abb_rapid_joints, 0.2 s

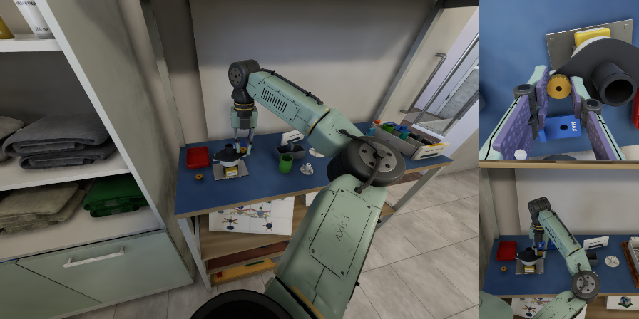R joints 46 106 -74 88 107 -106 -138, 746 3 103, 0 0 -100, -8 100 0, 23. Torso joints 570. Camera 242 2 451, 78 2 -63, 3 -100 0
MoveAbsJ [46.4,106.5,-73.8,88.4,106.8,-106.0,-137.9], vmax, fine, tool0;
g_MoveTo 23.4;
Set_torso [569.7];

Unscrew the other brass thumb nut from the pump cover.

MoveAbsJ [45.9,104.9,-72.2,88.4,105.3,-107.5,-161.1], vmax, fine, tool0;
g_MoveTo 13.7;
